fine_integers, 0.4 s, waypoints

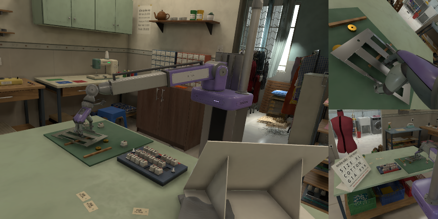R 832 -248 30, -21 -1 -98, 94 28 -20, 56, tips 15 12 122, 24 83 123, 7 83 122, -8 29 64, -17 31 57. Base. Camera 1357 857 518, -68 -68 -27, -72 69 8
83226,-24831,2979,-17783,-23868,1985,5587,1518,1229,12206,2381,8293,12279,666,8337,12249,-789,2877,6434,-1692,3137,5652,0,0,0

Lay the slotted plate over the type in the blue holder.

82997,-24777,8398,-18443,-24701,1122,4158,1660,3524,11738,2260,6724,12193,624,7240,12115,-810,2901,6287,-1641,3140,5733,-1,0,2
